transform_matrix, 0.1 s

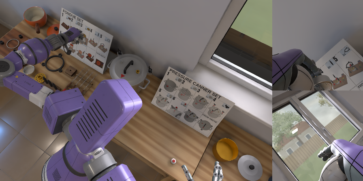R 359 -301 512, 51 86 -7, 84 -47 27, 96, tips 15 -12 123, 21 106 124, 4 106 125, -13 107 122. L 291 638 289, 26 25 -93, -87 -35 -34, 13, tips 15 -33 123, 23 -61 125, 6 -61 124, -10 -43 56. Base. Camera 73 -234 1335, 28 35 -90, 84 -55 5
right matrix: -0.197 0.839 0.507 0.359 0.198 -0.473 0.859 -0.301 0.960 0.269 -0.073 0.512; gripper: 0.096; thumb: 0.015 -0.012 0.123; index: 0.021 0.106 0.124; middle: 0.004 0.106 0.125; ring: -0.013 0.107 0.122
left matrix: 0.417 -0.872 0.258 0.291 -0.900 -0.355 0.255 0.638 -0.131 -0.339 -0.932 0.289; gripper: 0.013; thumb: 0.015 -0.033 0.123; index: 0.023 -0.061 0.125; middle: 0.006 -0.061 0.124; ring: -0.010 -0.043 0.056
base: 0.000 0.000 0.000

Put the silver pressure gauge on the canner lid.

right matrix: -0.198 0.839 0.507 0.358 0.198 -0.472 0.859 -0.301 0.960 0.271 -0.072 0.512
left matrix: 0.429 -0.814 0.390 0.321 -0.890 -0.309 0.335 0.617 -0.152 -0.491 -0.858 0.306; gripper: 0.000; thumb: 0.017 -0.050 0.118; index: 0.023 -0.052 0.122; middle: 0.006 -0.053 0.121
